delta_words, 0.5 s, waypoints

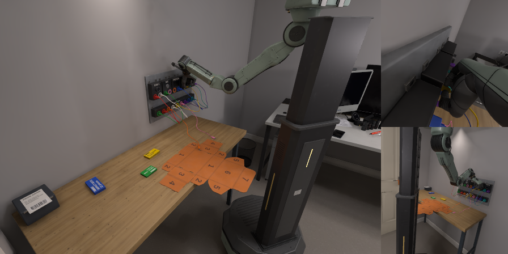R -36 389 1453, -24 95 19, 60 -1 80, 2, tips 20 41 128, 24 70 131, 8 55 76, -14 52 67. Base. Camera 689, 0 45 89, 100 0 0

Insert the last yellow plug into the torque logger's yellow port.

R left 14 away 4 ccw 1 tipleft 1 close 2t507528482i506472479m500500500r500500500 B500500500
